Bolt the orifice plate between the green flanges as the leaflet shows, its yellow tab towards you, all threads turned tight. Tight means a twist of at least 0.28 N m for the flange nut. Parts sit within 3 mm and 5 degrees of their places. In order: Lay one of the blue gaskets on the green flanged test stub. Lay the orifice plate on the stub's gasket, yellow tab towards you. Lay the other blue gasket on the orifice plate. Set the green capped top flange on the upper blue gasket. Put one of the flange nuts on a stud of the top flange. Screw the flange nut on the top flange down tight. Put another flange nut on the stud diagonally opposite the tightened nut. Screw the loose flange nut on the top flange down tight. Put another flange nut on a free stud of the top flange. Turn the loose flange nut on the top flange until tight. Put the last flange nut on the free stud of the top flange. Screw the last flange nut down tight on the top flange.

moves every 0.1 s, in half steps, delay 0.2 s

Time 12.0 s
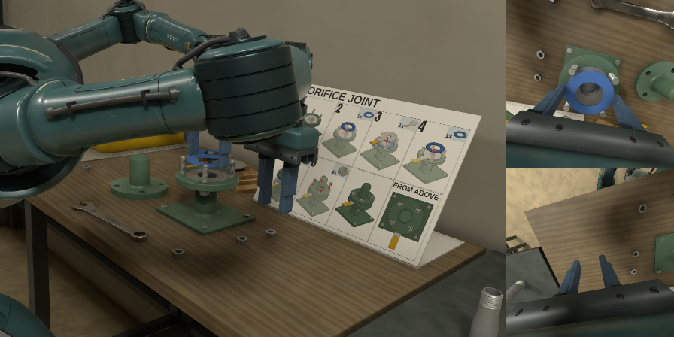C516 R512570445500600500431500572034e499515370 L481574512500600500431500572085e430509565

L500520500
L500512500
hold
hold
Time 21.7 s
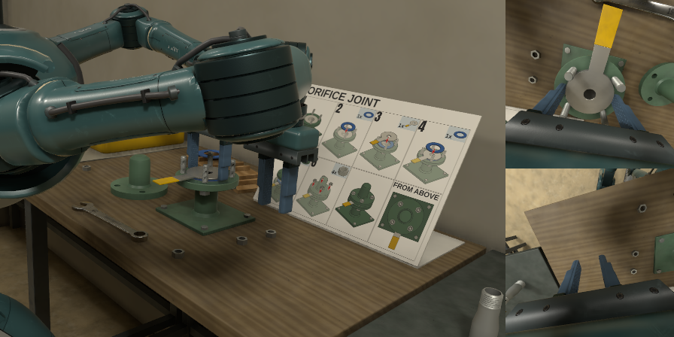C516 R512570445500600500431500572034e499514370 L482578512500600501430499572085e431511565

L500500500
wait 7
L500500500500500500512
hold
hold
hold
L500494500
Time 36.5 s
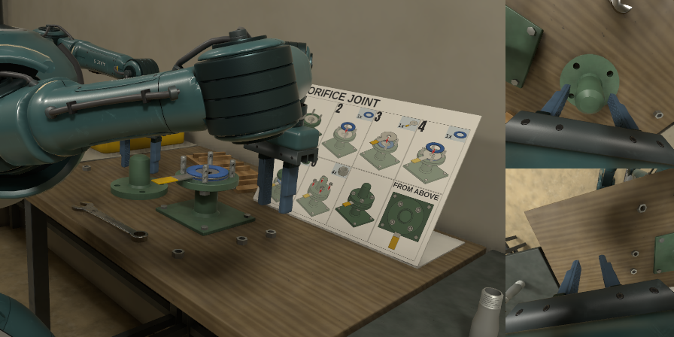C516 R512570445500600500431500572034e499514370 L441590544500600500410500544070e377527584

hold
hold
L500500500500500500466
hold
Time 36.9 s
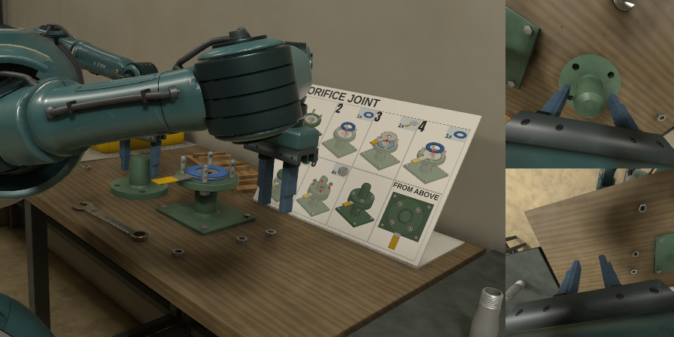C516 R512570445500600500431500572034e499514370 L441591544500600500410500544070e377526584

hold
hold
hold
hold
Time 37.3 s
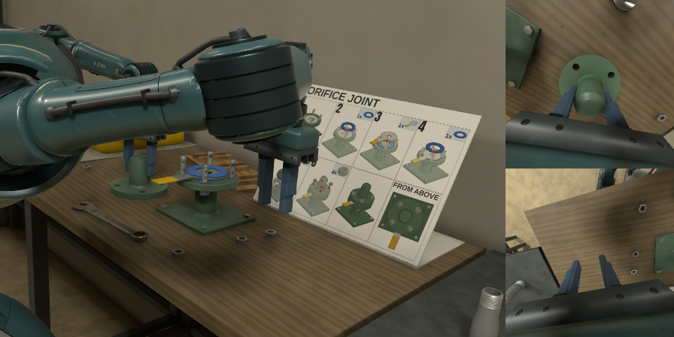C516 R512570445500600500431500572034e499514370 L441591544500600500410500544048e377526584

L500484500
L500458498500502500500
L502424492502506498500
L500392482502508498500
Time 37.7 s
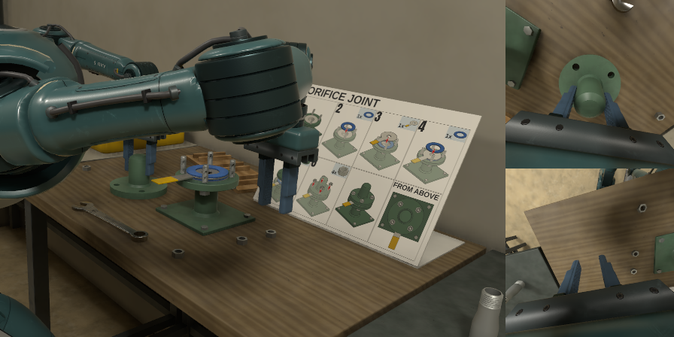C516 R512570445500600500431500572034e499515370 L440588544499600499411499545048e377526584

L503388468500512498500
L510400453500514498500
L521412443500514498500e554438487
L534422436500514498500e568432480
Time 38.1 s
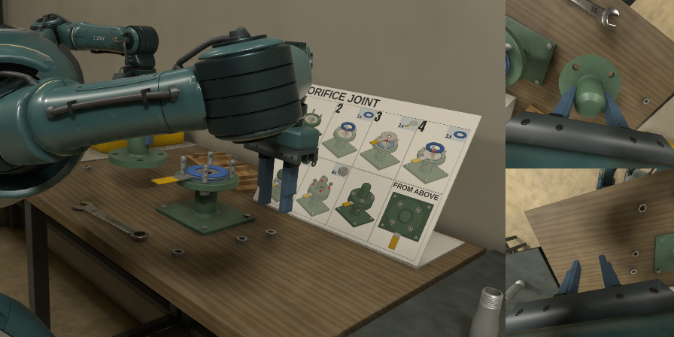C516 R512570445500600500431500572034e499514370 L441567538499600500415499552048e382518583

L551436433500516500500e584434473
L567450435498516500500e591442467
L580462442498514498500e590452460
L587472449500514498500e589466458
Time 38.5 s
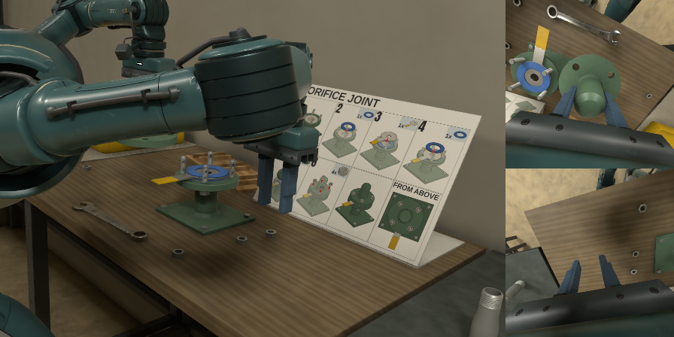C516 R512570445500600500431500572034e499514370 L452554524499600500422499562048e399504577

L593482459500514500500e587478456
L597494468498512500500e581490456
L587504478500510498500e567500463
L566512488500506498500e549506474
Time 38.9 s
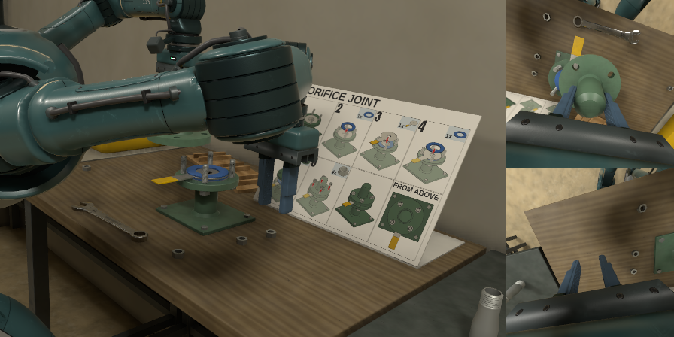C516 R512570445500600500431500572034e499515370 L472552514499600500428499570048e419499567

L540512494e530506484
L518508500e511504494
L506500501500500498500e502502498
Le500500500
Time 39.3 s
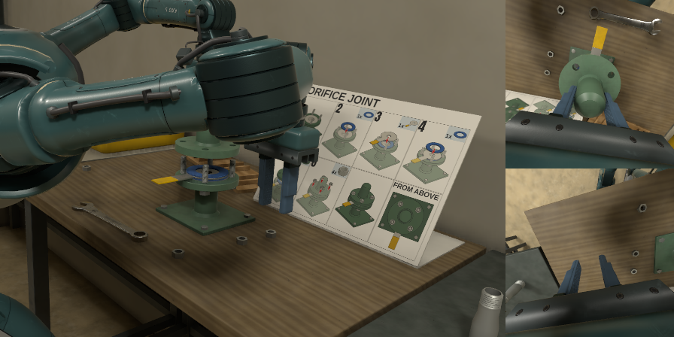C516 R512570445500600500431500572034e499514370 L482556512499600500430500572048e427501563

hold
hold
hold
L498492500
hold
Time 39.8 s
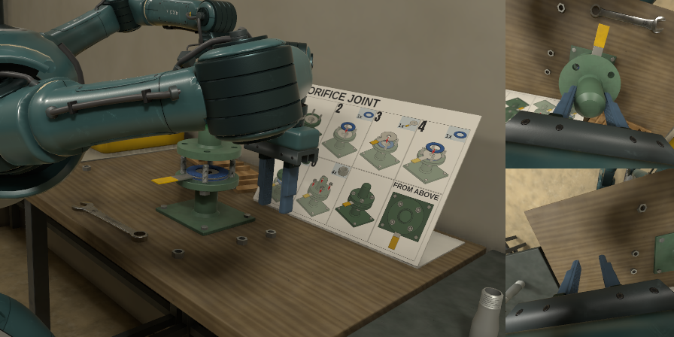C516 R512570445500600500431500572034e499514370 L482557512500600500430500572048e427501563

L500492500
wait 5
L497490497
hold
hold
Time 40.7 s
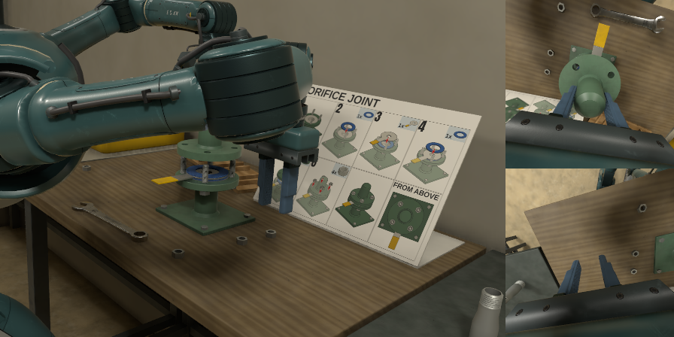C516 R512570445500600500431500572034e499514370 L482557512500600500430500572048e427501563

L500490500
hold
hold
L498494500500502500500
L498496500
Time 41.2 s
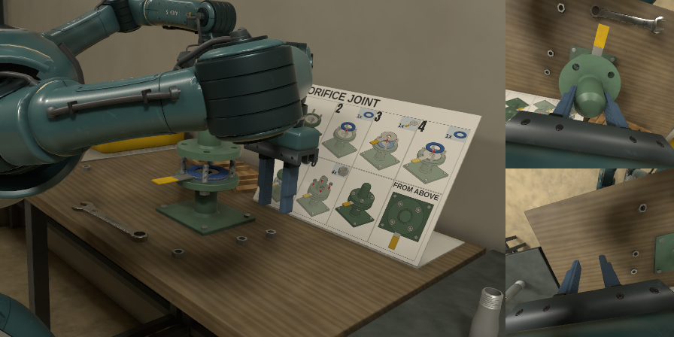C516 R512570445500600500431500572034e499514370 L482557512500600500430500572048e427501563

L498498500
L500500500
L500502500
L500502500
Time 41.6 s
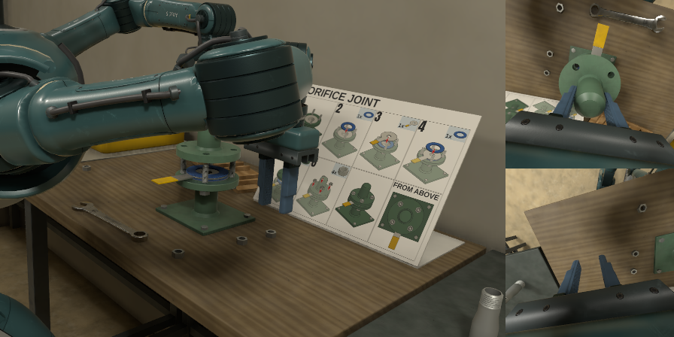C516 R512570445500600500431500572034e499514370 L482558512500600500431500572048e427502564

L498502498
L498502498e500498498
L500502500e500498498
L500500500
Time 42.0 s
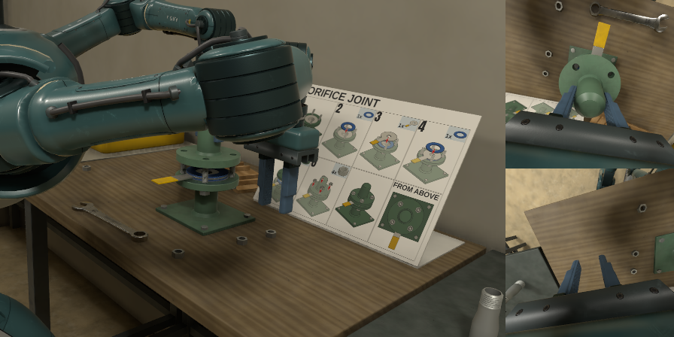C516 R512570445500600500431500572034e499515370 L482561512500600500431500572048e427503564

L498502500
L498502500
L498502500
L500502500
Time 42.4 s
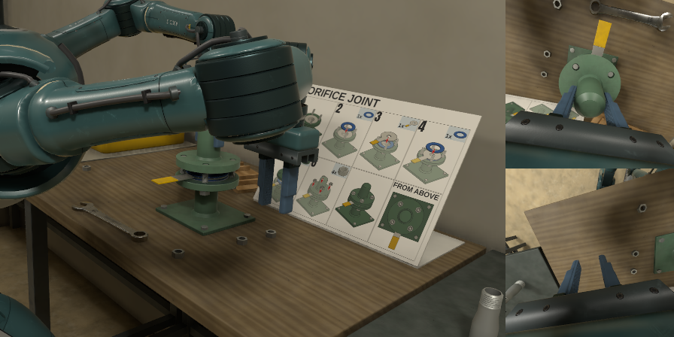C516 R512570445500600500431500572034e499515370 L482563512500600500431500573048e428504564

L500502500
L500502498
L498502498
L498502500
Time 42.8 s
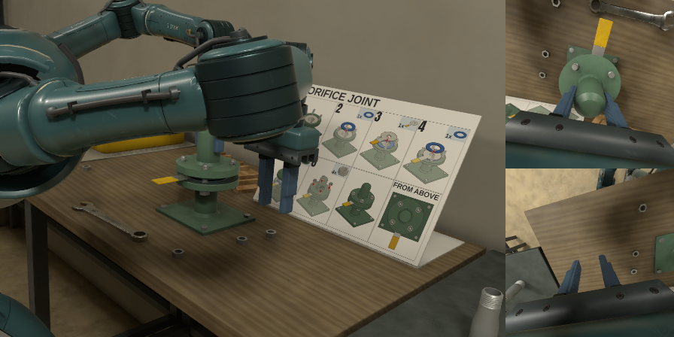C516 R512570445500600500431500572034e499515370 L482566512500600500431500572048e428505564

L498502500
L500492500500500500500
hold
hold
hold
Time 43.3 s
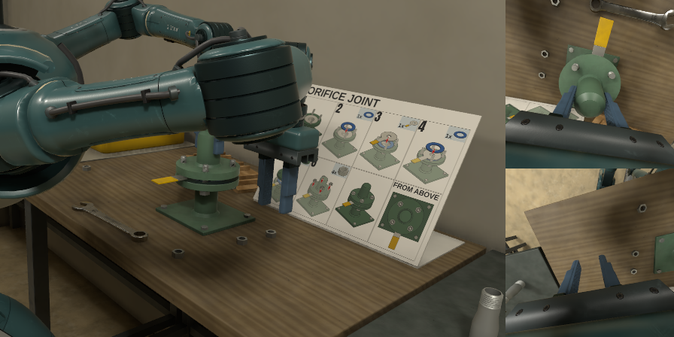C516 R512570445500600500431500572034e499515370 L482566512500600501431499573048e428505564

hold
hold
L498500500498500500516
hold
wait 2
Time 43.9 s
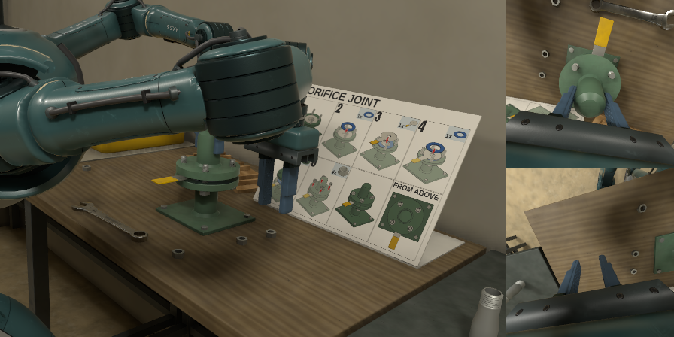C516 R512570445500600500431500572034e499514370 L482566512500600500431500573058e428505565

R499502506 L500496500
R492510527 L498472500500496502500
R487518550 L495444503500492502500
R482528572 L487422512500486500500
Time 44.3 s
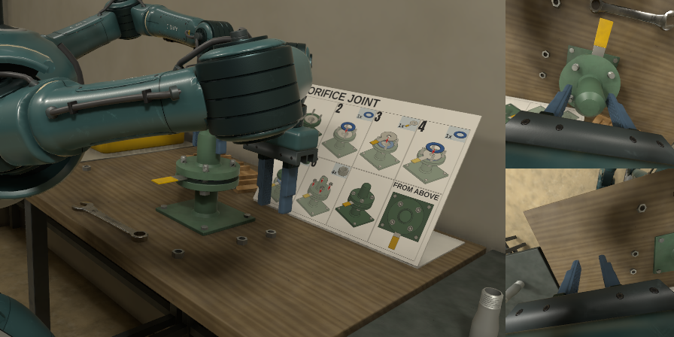C516 R511571447500600500431500572034e500514373 L482563512499600500430500572064e428504564

R479536586 L475414519500482500500
R478540591e521502591 L458428534500478502500e445472517
R479542589500500498500 L440450548498474502470e430484530
R477550585 L428476558498472502500e417502541
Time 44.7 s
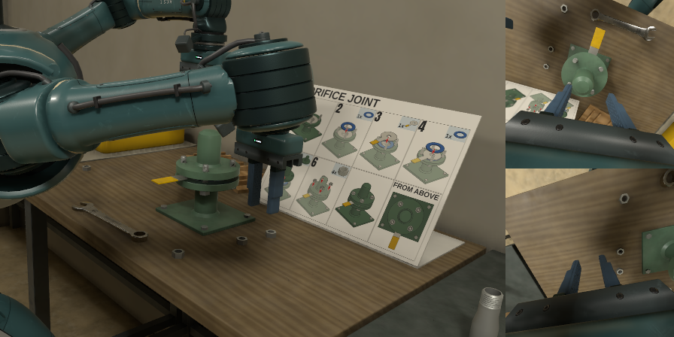C516 R507579465500600500431500572034e506515390 L476547516499600499421500562064e420498566

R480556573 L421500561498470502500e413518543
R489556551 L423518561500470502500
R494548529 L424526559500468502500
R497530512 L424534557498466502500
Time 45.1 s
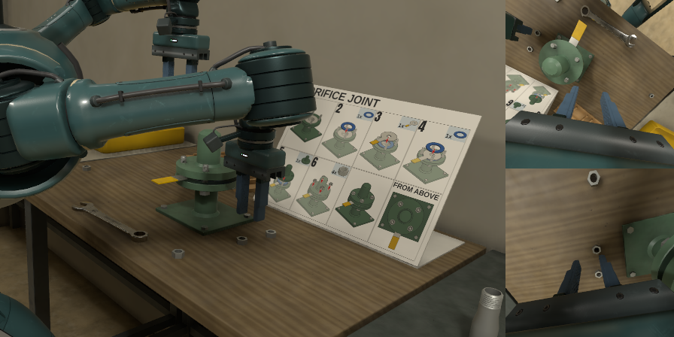C516 R503591481500600500431500572034e507520407 L460545530499600497409500542034e401502576

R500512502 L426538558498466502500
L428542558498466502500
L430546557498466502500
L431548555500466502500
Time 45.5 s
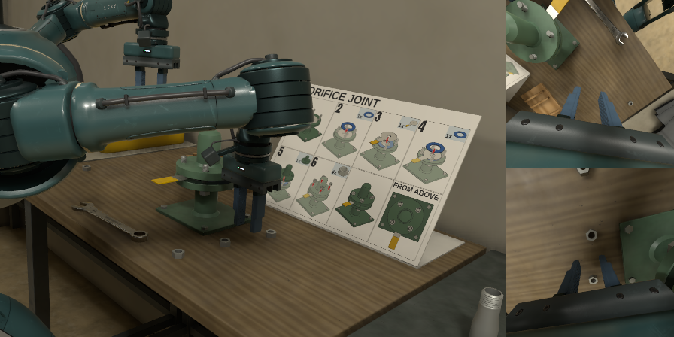C516 R502595483500600500431500572034e508522409 L443554543500600495401501517034e379515582

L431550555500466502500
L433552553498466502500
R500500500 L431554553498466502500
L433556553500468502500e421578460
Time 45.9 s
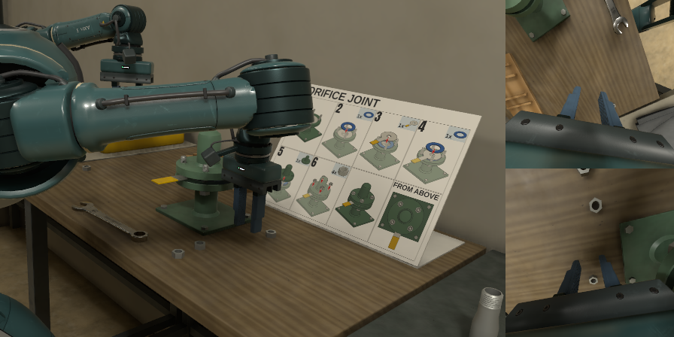C516 R502595483500600500431500572034e508522409 L428565555501600493400500491034e359532580

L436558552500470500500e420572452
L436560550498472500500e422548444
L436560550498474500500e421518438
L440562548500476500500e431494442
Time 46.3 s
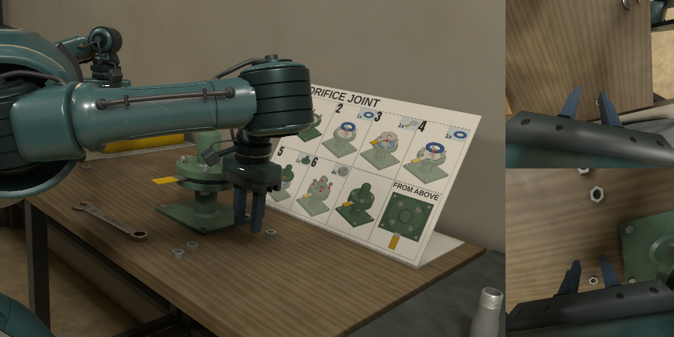C516 R502595483500600500431500572034e508522409 L413578566502600492405500468034e340547569

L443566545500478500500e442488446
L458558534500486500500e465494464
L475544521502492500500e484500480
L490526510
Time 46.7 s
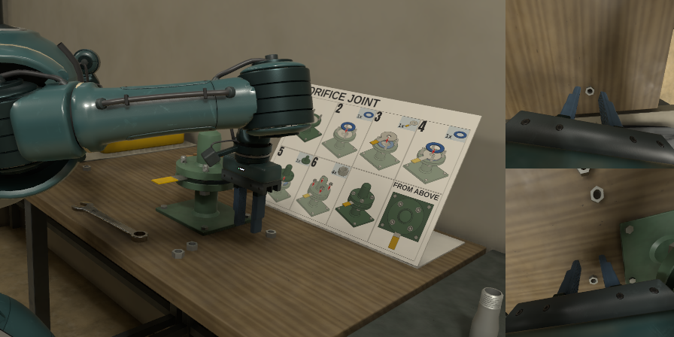C516 R502595483500600500431500572034e508522409 L401592575504600491412500453034e328546558

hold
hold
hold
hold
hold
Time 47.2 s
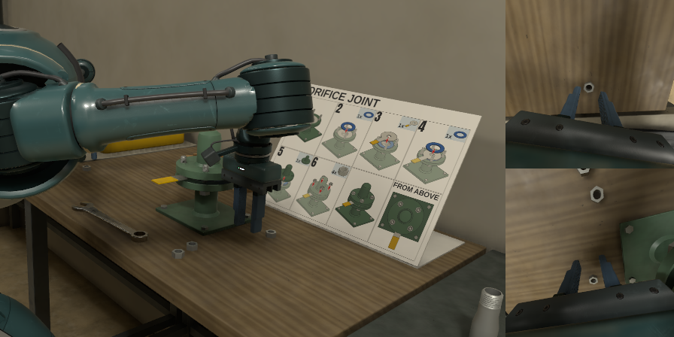C516 R502595483500600500431500572034e508522409 L400595577504600492412500452034e327546557

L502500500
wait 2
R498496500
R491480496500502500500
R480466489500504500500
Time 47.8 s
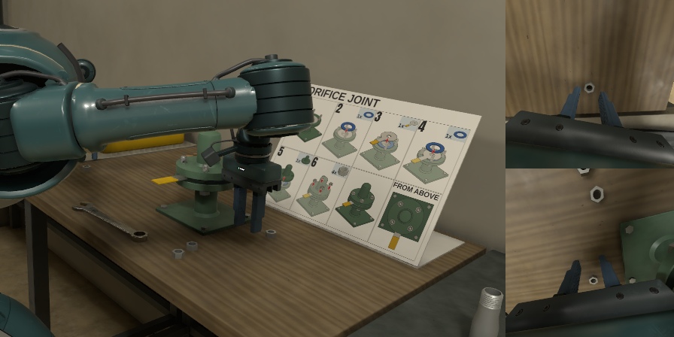C516 R502595483500600500431500572034e508522409 L400595577504600492412500452034e327546557

R455464480500508500500
R431474469500512500500
R420496464498512500500
R426516465498510500500
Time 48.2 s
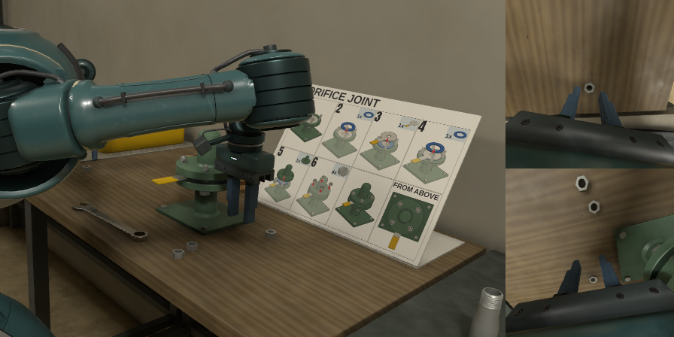C516 R495588479500600500434500575034e507517405 L400595577504600492412500452034e327546557

R448530476500508500500e500500500
R472536486
R487526493500502502500
R496514499
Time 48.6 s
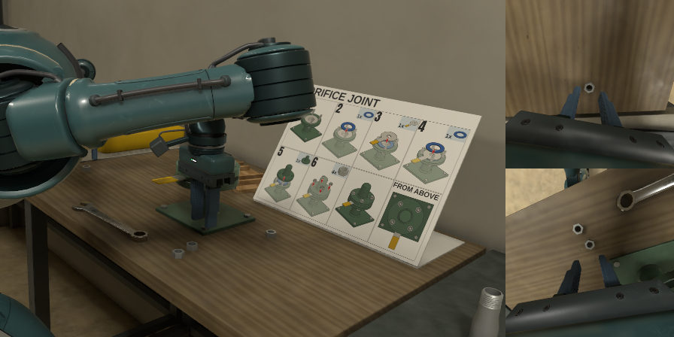C516 R481592473501600500440500580034e507518405 L400595577504600492412500452034e327546557

hold
hold
R502500500
hold
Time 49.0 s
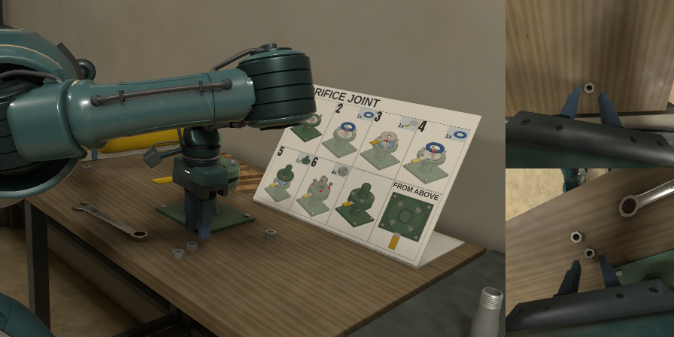C516 R480595472500600500440500580034e507519405 L400595577504600492412500452034e327546557

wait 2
R498508500500498500500
R496516499
R496522499500496500500
R496526499
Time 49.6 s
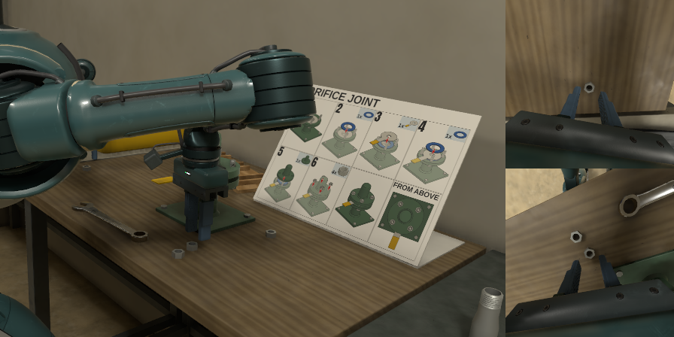C516 R480597472500600500439500580034e507520406 L400595577504600492412500452034e327546557

R498522500
R500512500
hold
R500502500
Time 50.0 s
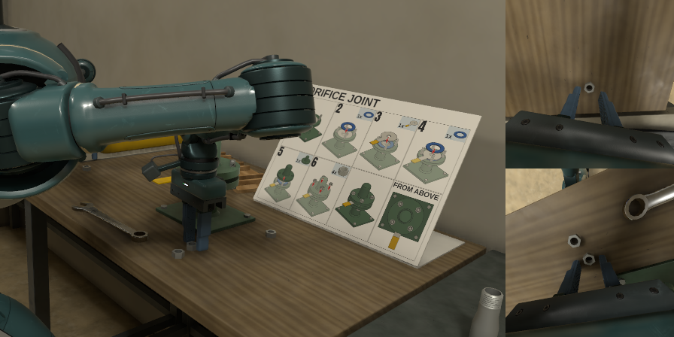C516 R479601472500600500438500579034e508522406 L400595577504600492412500452034e327546557

hold
hold
R500500500500500500478
hold
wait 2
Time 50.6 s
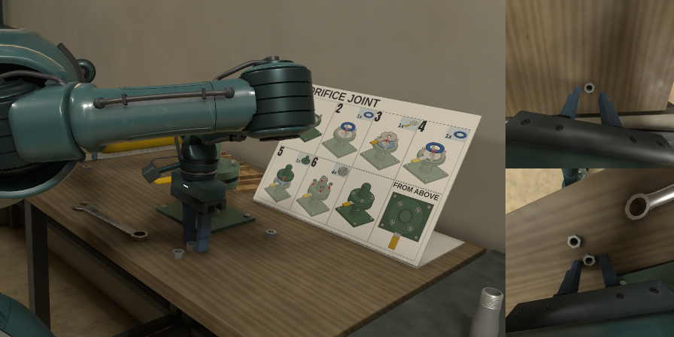C516 R479601472500600500438500579029e508522407 L400595577504600492412500452034e327546557

hold
hold
R500496500
R506478501
R513456505500498500500
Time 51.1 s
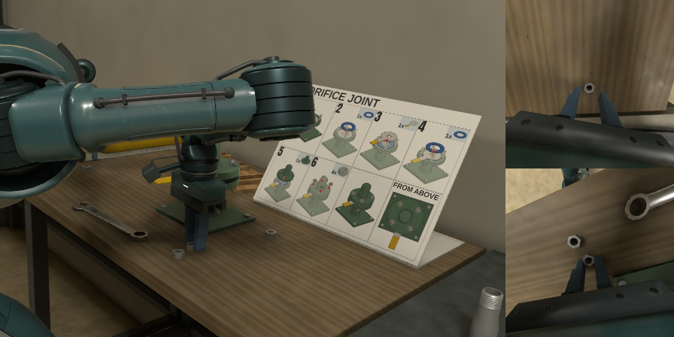C516 R479601472500600500438500579018e508522406 L400595577504600492412500452034e327546557

R533438517500496500500
R553430530500494500500
R559428541500494500500
R554430551500494500500
